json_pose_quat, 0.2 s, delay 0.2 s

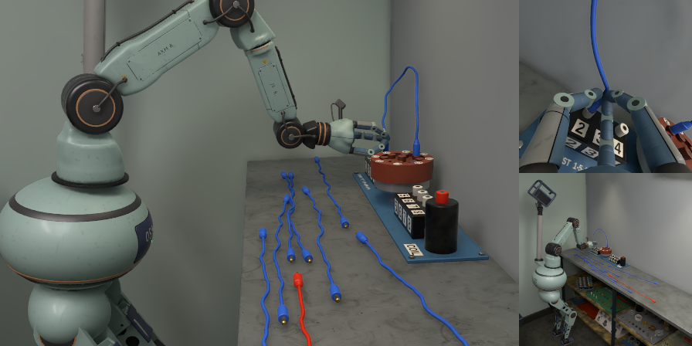R 651 217 113, 98 11 -16, 12 -99 5, 1, tips 0 -14 146, 4 3 146, -4 5 142. Base. Camera 331 -1282 432, 0 97 -25, 100 -1 -5
{"arm": {"position": [0.651, 0.217, 0.113], "rotation": [0.021, -0.759, -0.064, -0.648], "gripper": 0.001, "thumb": [0.000, -0.014, 0.146], "index": [0.004, 0.003, 0.146], "middle": [-0.004, 0.005, 0.142]}, "base": [0.000, 0.000, 0.000]}

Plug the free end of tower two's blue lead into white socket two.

{"arm": {"position": [0.650, 0.216, 0.112], "rotation": [0.017, -0.771, -0.068, -0.633], "gripper": 0.034, "thumb": [0.000, 0.015, 0.126], "index": [-0.031, -0.017, 0.110], "middle": [0.022, -0.013, 0.117]}}
